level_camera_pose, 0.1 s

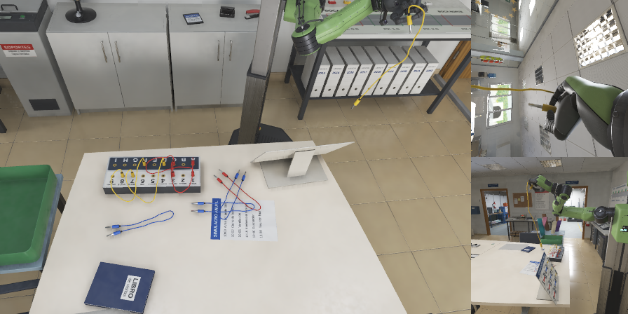R 580 491 986, -27 10 -96, 71 -65 -27, 1, tips 17 37 105, 19 60 108, 6 46 62, -10 44 56. Base. Camera 1358, 6 77 63, 100 -8 0
R645623496473510404571435473001t500500500i500500500m500500500r500500500 B500500500

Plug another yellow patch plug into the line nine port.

R644622497473510404571435473000t501508496i501491496r499500500 B475500522
